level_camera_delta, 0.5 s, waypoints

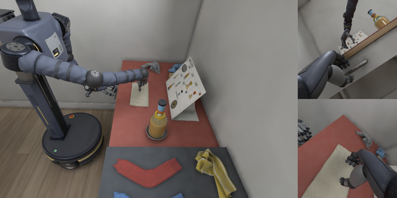R -6 745 911, 0 100 0, -1 0 100, 50, tips 15 14 124, 21 79 125, 4 79 125, -12 79 122, -28 81 109. L -222 878 967, 84 52 -12, -52 85 7, 29, tips 15 -25 124, 21 -69 125, 4 -69 126, -12 -70 122, -27 -72 110. Base. Camera 1572, 6 69 72, 100 -8 0

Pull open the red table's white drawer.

R500500500500500500499t500500500i500500500r500500500l500500500 L519511497500500500501t500500500i500500500m500500500r500500500l500500500 B500500500
